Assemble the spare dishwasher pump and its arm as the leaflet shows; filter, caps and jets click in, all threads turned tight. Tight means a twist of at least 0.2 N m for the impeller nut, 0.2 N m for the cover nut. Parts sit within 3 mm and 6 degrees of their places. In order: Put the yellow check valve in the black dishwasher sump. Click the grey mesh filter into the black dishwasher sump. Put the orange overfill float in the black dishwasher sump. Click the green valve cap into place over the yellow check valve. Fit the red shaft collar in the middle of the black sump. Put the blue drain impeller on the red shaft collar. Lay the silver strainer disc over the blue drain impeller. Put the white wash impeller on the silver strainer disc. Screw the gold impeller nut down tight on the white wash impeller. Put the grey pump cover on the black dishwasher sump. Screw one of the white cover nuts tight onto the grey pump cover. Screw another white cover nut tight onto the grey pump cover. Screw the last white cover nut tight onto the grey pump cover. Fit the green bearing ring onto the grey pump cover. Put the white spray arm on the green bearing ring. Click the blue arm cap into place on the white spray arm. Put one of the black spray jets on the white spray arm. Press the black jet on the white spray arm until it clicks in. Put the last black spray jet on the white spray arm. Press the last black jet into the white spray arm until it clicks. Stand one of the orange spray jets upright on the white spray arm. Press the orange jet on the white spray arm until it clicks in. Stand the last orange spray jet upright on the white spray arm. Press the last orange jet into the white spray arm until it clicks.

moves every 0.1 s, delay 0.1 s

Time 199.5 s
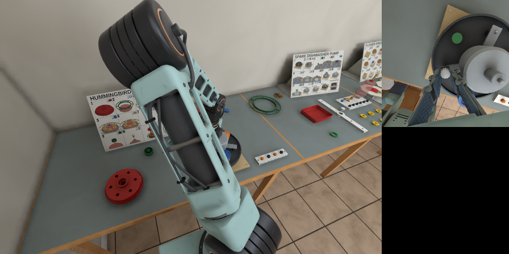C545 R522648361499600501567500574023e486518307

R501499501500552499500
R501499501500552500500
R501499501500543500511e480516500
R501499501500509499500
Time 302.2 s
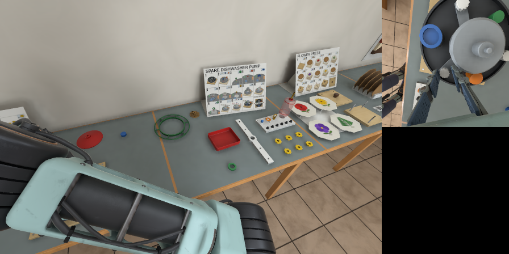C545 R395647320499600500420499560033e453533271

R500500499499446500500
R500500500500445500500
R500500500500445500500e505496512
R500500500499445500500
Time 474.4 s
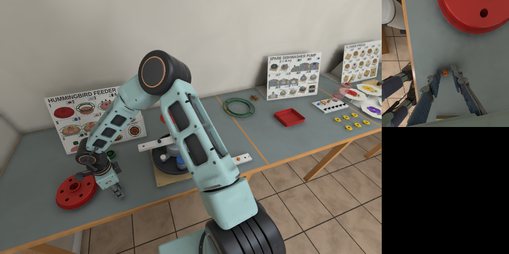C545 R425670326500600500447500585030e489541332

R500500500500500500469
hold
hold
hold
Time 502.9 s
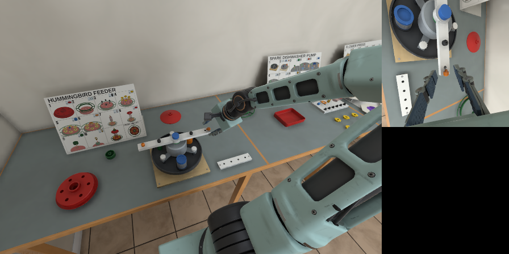C545 R526626376471583547456444570046e575513282

R503505496515500510500
R503505495515500511500e517511495
R503505496515500510500e523518498
R503506496515500510500
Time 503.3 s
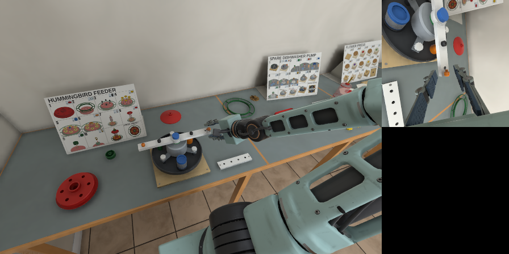C545 R527628374459565564466424555046e582517277

R502507497515501510500
R502507497516501510500
R502507497516500510500e543556495
R502507498515500510500e543564489
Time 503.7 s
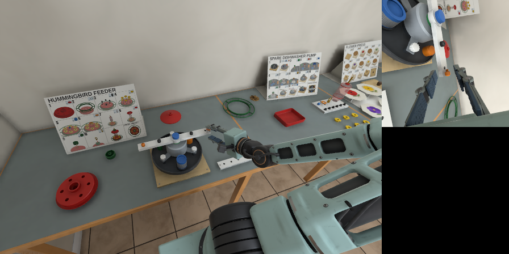C545 R528631372452541577478409535046e596531277

R502507498515500510500e535566488
R501508499515500510500e528567488
R501508499515500510500
R500507499512500508500
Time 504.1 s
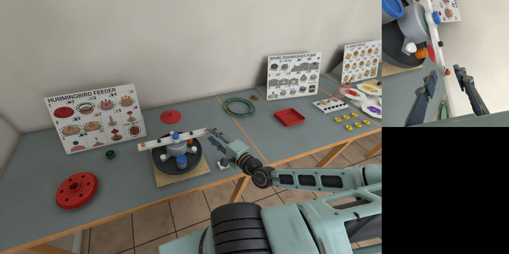C545 R529635371448514584492401512046e612560272

R500505499509500506500
R500503500505500503500
hold
R500500500500500500500
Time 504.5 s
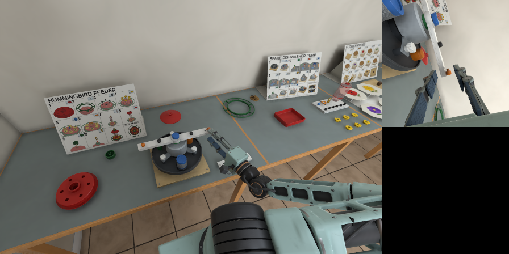C545 R529637371447500585500400500046e615577270

hold
R501499500499500500500
R501496500494500497500
R501493500489500493500
R500491499486500491500e486443502
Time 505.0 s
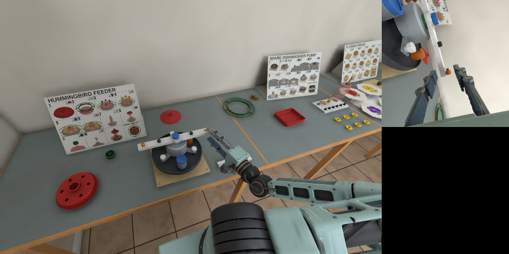C545 R529636371447504585498400504046e615573270

R500491498485500490500e479436503
R501490498485500490500e471433504
R500490500485499490500e465434504
R500490501485499490500e462441502
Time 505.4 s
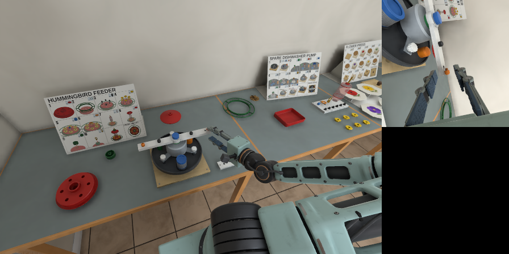C545 R529631370450530581484405526046e606545272

R500490501485500490500e459446498
R499489500485500490500e460455495
R498489501485500490500e470469491
R499489503485500490500
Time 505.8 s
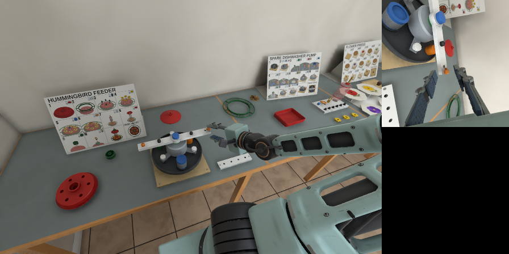C545 R529627371456556570471417547046e588522271

R499489504485500490500
R499488505485500490500
R499489505484500492500e502503512
R499491506483501495500e505507520
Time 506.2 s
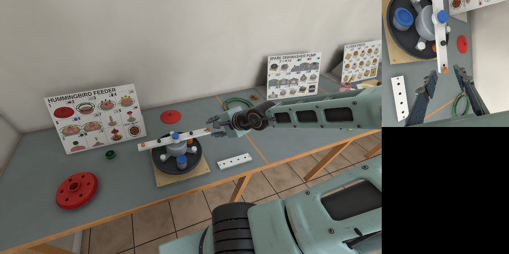C545 R528622372466576555460435565046e585519270

R500493507483502499500e508512525
R503496507483503502500e511516526
R504498507483503505496e511519526
R504499508484503507500e511521526
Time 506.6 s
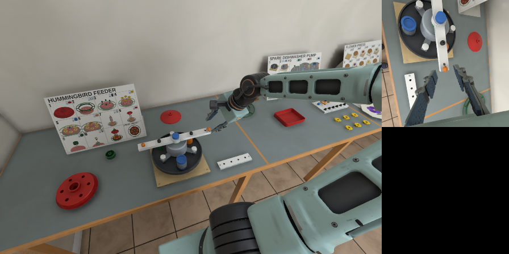C545 R529618375469589534461456581046e588523279

R504498508485503508496e511522526
R504499508485503508500e511524525
R504500508486503508497e512530525
R504500508486502509500e514537525
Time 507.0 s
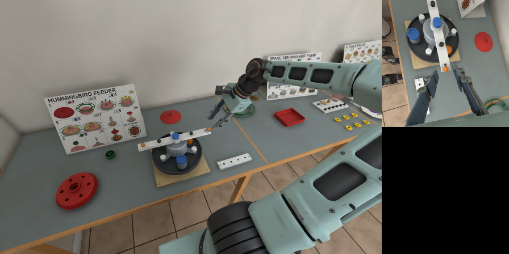C545 R531618379459590514469472591040e593533291

R505501508486501510500e513540525
R504502508487501511500e511541524
R504502508487501511495e508542524
R505504508488500511500e505543523
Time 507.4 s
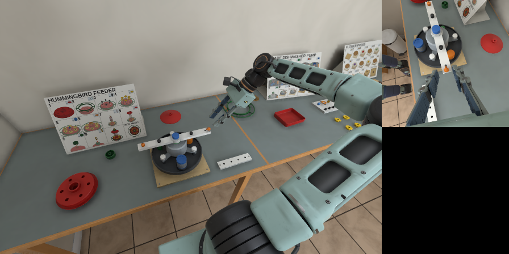C545 R533618382446584497475487596037e599550301

R504507507489499510500e501540521
R503511506491499508500e499532516
R501511504495500505500
R500507502498500503500
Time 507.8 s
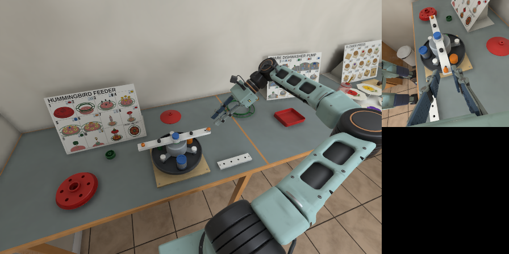C545 R534621385433573484475499597032e600567310

hold
hold
R500501499
R498507497
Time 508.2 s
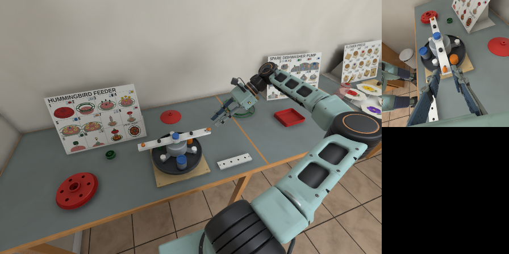C545 R534622385431571483475500597032e600570312

R495514496
R492515496
R491513496
R490512496
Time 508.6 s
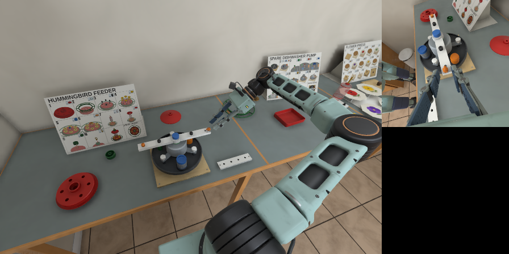C545 R532627384432571483475500597032e601572311

R491510497
R495505499
hold
R500500500
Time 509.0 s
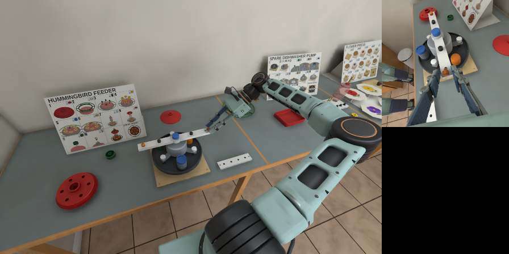C545 R529631383432571483475500597032e601573311

R500500500500501500468
hold
hold
hold
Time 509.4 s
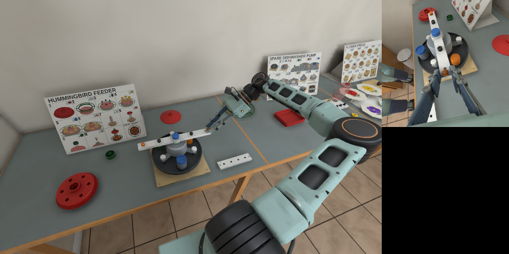C545 R529631383431571483476500597021e601573311

hold
hold
R500496500500500499500
R499488502500500497500
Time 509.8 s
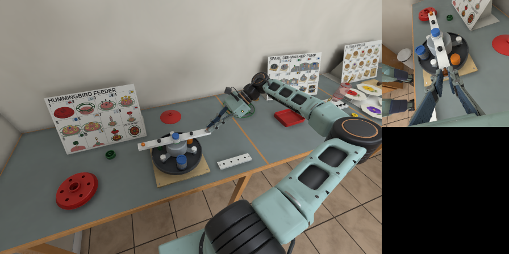C545 R529631383431571483476500597014e601573311

R497485505502500493500
R496490510504499487500
R495497514505499483500
R494502515505500481500
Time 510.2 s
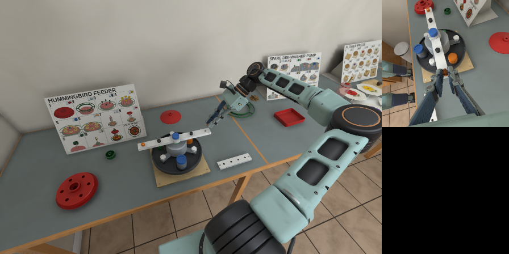C545 R528626386442580485475500597014e598565313

R495504514505500481500
R495505514505500482500
R495506515506500482500
R495507515506500481500
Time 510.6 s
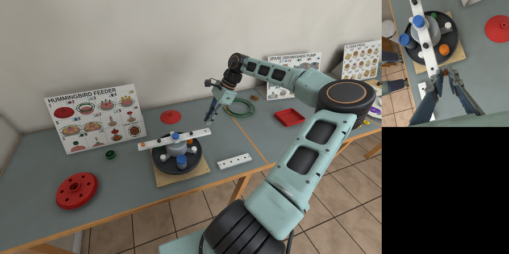C545 R526628393467594491475501597014e588553320

R496508514505500481500
R495508514505500482500
R495509515506500482500
R495510515506500481500
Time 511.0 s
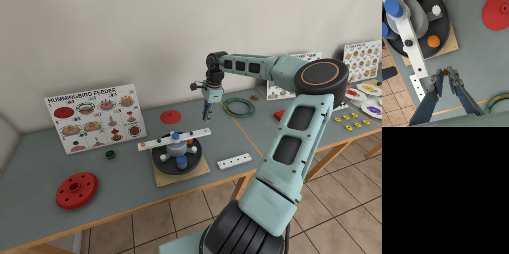C545 R524632399494600498475501597014e575545327

R495511515506500481500
R495511515506500481500
R496513514506500481500
R495515514506500481500
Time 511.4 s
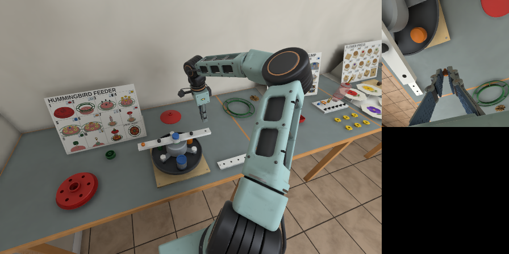C545 R522636406523597506476500597014e559542334

R495517514505500481500
R495520514505500482500
R495524514506499482500
R495531514506499481500
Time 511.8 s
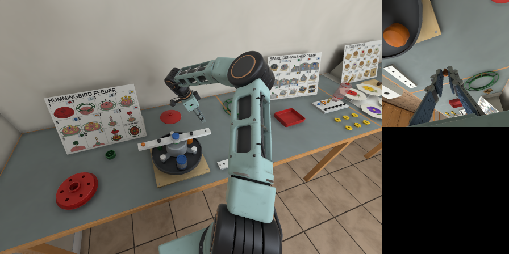C545 R520644412548587512476500597014e541547343

R495537513505499483500
R496543510504500486500
R498541506503500491500
R499531503502499496500
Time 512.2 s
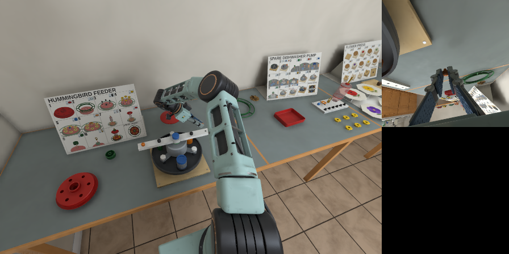C545 R518660417567572517476500597014e523562350

R500519500500499499500
R501508499
hold
hold
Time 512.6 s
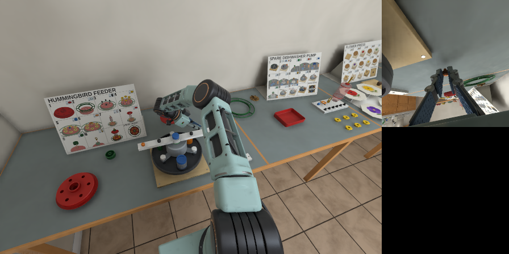C545 R518667418569570518475500597014e519570352

hold
R500503500
R500506500
R500507500e502507501
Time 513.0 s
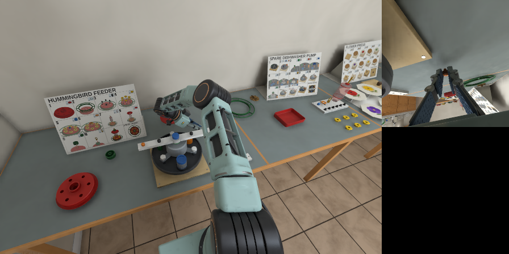C545 R518668418569571518475500597014e519570352

R499507500499500500500
R500506500
R500506500499500501500
hold
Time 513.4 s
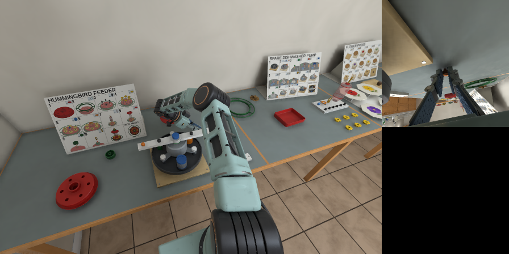C545 R518670418569571517475501597014e519573352

hold
hold
R500501499500500500517
hold
hold
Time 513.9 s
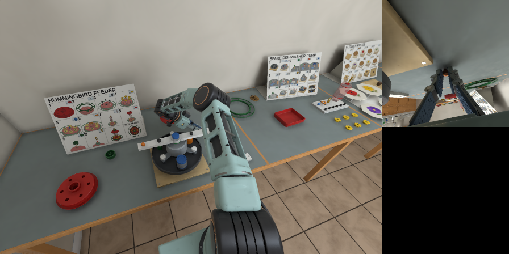C545 R518670418568571517475501597015e520573352

R500501501
R499501501
R495497499
R491492498
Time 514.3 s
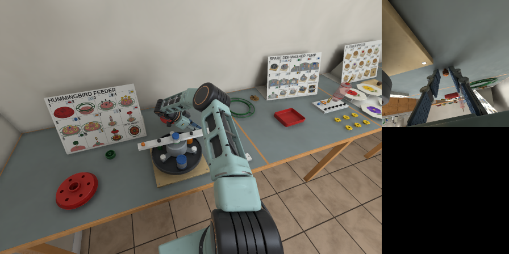C545 R518670418568571517475501597030e520573352

R489487498
R489485497500499500500
R492479498499496502500
R497473500498491505500
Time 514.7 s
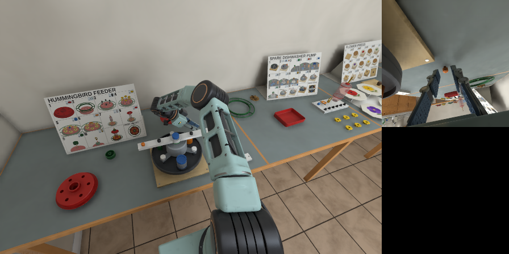C545 R513666417568571517475501597031e518570352

R504476502495481511500
R507483503492473515500
R509490502490469516500
R507494502488468515500e561482482
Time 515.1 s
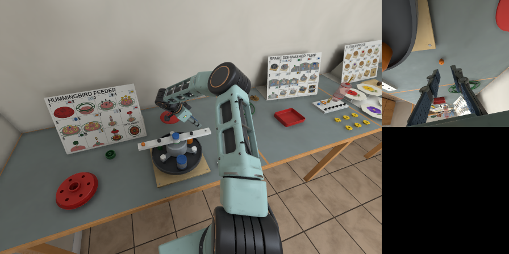C545 R514656417551581528450502586031e533553347

R507496503486469514500e556497485
R508498503485468513500e550508488
R509499503484468510500e540518493
R509501503483469508500
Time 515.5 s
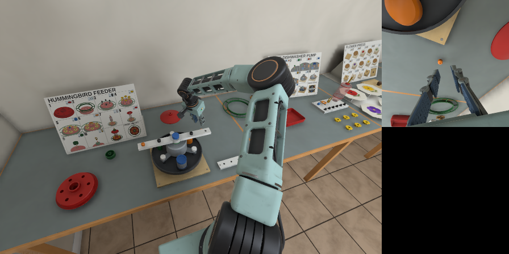C545 R517654418518594528415501552031e557550340

R509505502482468506500
R508509502483470504500
R505512501488478502500
R502514500493488500500
